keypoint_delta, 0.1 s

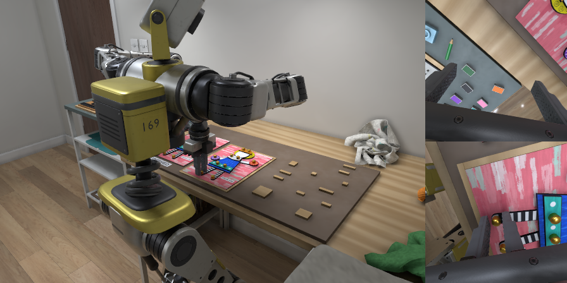R -56 520 956, 0 100 0, 66 0 75, 19. L -178 425 1401, 0 100 0, -20 0 -98, 110. Base. Camera 555, -1 40 92, 100 3 0

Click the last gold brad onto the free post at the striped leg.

R499500500513500515487500486 L500500500500500500500500500 B500500500
